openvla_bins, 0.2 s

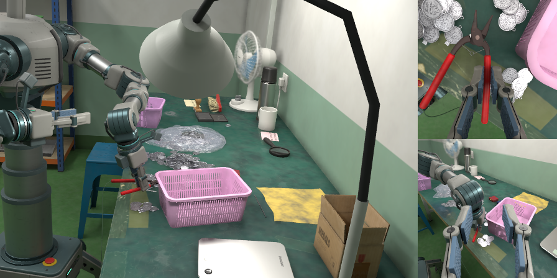R -301 -51 1021, 61 -16 77, 79 20 -58, 41. L -197 134 1320, 18 83 53, 67 29 -68, 9. Camera 643, 8 -94 -34

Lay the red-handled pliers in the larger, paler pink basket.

129 130 133 133 125 131 82 128 107 120 110 140 125 0
